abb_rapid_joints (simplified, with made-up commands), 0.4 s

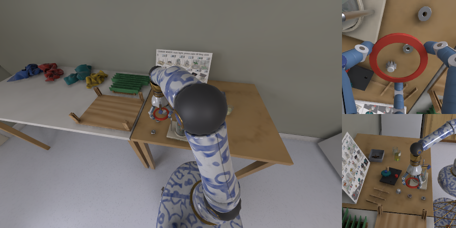R joints -55 23 -26 95 11 65 -47, 439 266 105, 0 1 -100, 30 95 1, 89, tips 0 -53 146, 45 26 147, -46 26 147. Torso joints 405. Base. Camera 16 160 624, 63 7 -77, 11 -99 0
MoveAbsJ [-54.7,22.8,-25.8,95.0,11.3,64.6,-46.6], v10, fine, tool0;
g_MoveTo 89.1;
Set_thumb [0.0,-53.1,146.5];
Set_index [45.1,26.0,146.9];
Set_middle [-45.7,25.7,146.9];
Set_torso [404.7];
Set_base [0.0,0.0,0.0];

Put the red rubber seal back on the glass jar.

MoveAbsJ [-50.2,14.3,-30.1,97.6,8.0,70.0,-43.4], v300, fine, tool0;
g_MoveTo 74.3;
Set_thumb [0.0,-45.8,146.4];
Set_index [33.8,20.3,146.0];
Set_middle [-33.6,19.4,145.9];
Set_base [-0.1,0.1,0.0];
